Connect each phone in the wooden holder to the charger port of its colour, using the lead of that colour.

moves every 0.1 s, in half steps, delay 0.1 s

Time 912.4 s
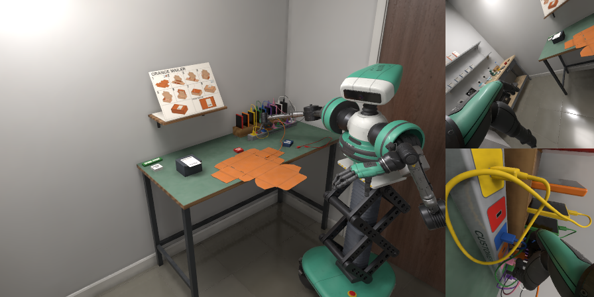C524 R578709811569551551440500580003t517534606i518560608m507545563r490543555l478541550e631661726 L609657499473596506594527481096t515512623i521394624m504394625r487393622l472396602e691686495

hold
R498504499499500502500
R498510499498500503500
R497514500
R497514500499500502500
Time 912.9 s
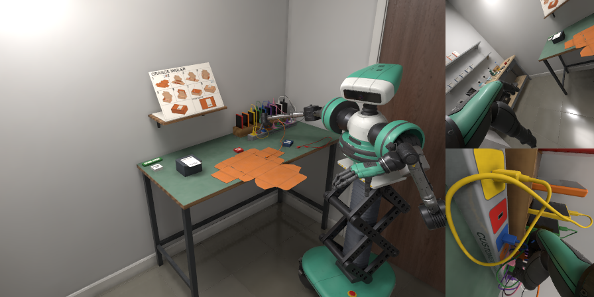C524 R578711811568553551440500580003t517534606i518560608m507545563r490543555l478541550e631662726 L609657499473596506594527481096t515512623i521394624m504394625r487393622l472396602e691686495

R497510500
R500508500
R500506500
hold
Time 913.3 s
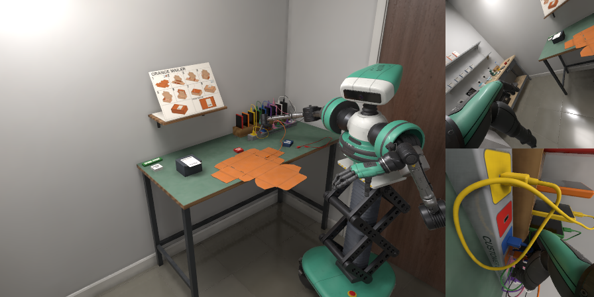C524 R578713811568553551440500580003t517534606i518560608m507545563r490543555l478541550e630662726 L609657499473596506594527481096t515512623i521394624m504394625r487393622l472396602e691686495

R500504500
hold
hold
R503502502t501507497i501493497
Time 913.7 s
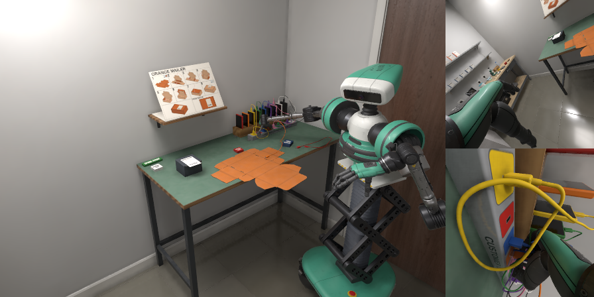C524 R577713811568553551440500580003t517534606i518560608m507545563r490543555l478541550e630662725 L609657499473596506594527481096t515512623i521394624m504394625r487393622l472396602e691686495

Rt502508496i502492496
R501502498t502510495i502491495e500494503
Rt502511495i502490495
Rt502512494i502488494
